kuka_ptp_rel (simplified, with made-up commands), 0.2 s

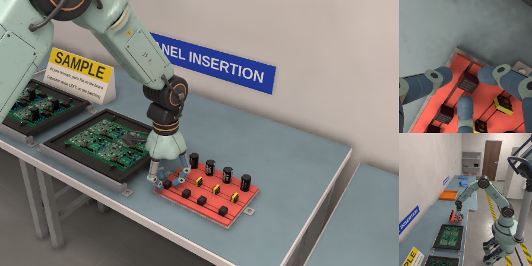R joints 7 31 104 2 36 -9, 473 -65 38, 0 0 -100, 100 0 0, 31, tips 0 -24 146, 20 11 147, -20 11 147. Torso joints 274. Base. Camera -161 -539 682, 72 44 -54, 54 -84 4

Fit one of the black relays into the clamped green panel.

PTP_REL {A1 -0.05, A2 0.55, A3 -0.22, A4 0.00, A5 -0.32, A6 0.04}
GRIP(31.1)
